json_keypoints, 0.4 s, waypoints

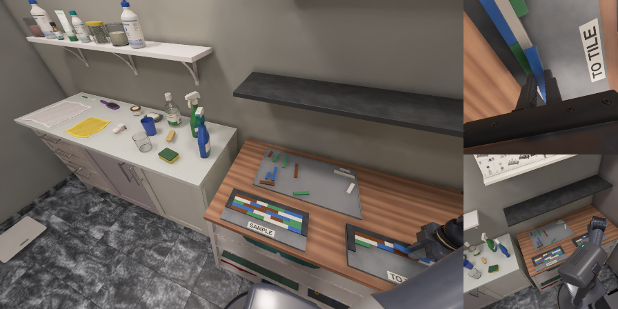R 460 -311 874, 1 7 -100, -99 12 0, 15. Base. Camera 17 185 1535, 67 29 -68, 40 -92 0
{"arm": {"points": [458.4, -319.6, 993.6, 477.3, -312.8, 874.0, 442.7, -308.5, 873.9]}, "base": [0.0, 0.0, 0.000]}

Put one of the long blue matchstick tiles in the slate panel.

{"arm": {"points": [429.7, -351.7, 984.8, 439.4, -343.4, 865.0, 419.2, -344.0, 865.0]}, "base": [0.0, -0.1, 0.000]}
